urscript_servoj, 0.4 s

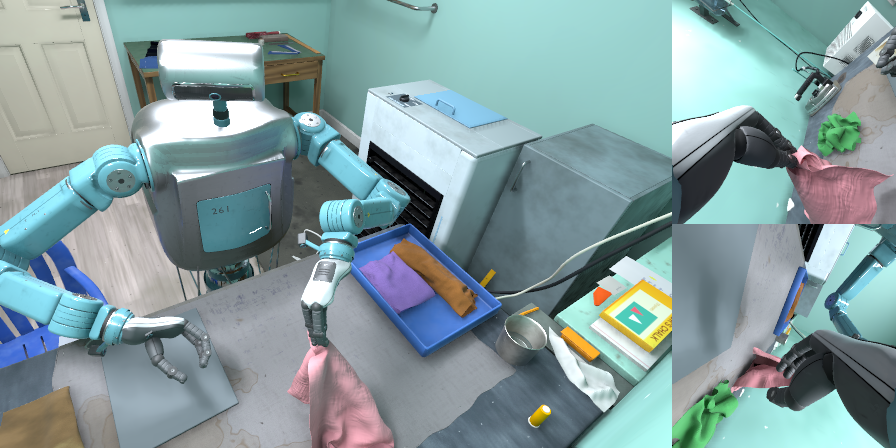R joints 16 65 -11 123 103 -32 -115, 516 -229 130, 89 24 -37, -26 97 1, 26, tips 15 26 124, 21 68 125, 4 68 125. L joints 86 19 -59 95 47 -62 13, 627 -24 227, 42 -14 -90, -55 75 -37, 0, tips 14 -39 126, 22 -50 126, 4 -48 126. Torso joints 222. Base. Camera 945 -253 814, -62 46 -64, 53 84 9
servoj([0.2839, 1.1332, -0.1999, 2.1416, 1.8015, -0.5578, -2.0123]) # right
rq_move(185) # right
set_thumb([0.015, 0.026, 0.124]) # right
set_index([0.021, 0.068, 0.125]) # right
set_middle([0.004, 0.068, 0.125]) # right
servoj([1.4933, 0.3305, -1.0271, 1.6552, 0.8285, -1.0813, 0.2292]) # left
rq_move(255) # left
set_thumb([0.014, -0.039, 0.126]) # left
set_index([0.022, -0.050, 0.126]) # left
set_middle([0.004, -0.048, 0.126]) # left
set_torso([0.222])
set_base([0.000, 0.000, 0.0000])

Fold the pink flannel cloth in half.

rq_move(184) # right
servoj([1.5036, 0.4385, -0.9134, 1.8367, 1.0007, -1.1350, 0.2507]) # left
set_thumb([0.018, -0.070, 0.114]) # left
set_index([0.019, -0.032, 0.117]) # left
set_middle([0.005, -0.040, 0.121]) # left
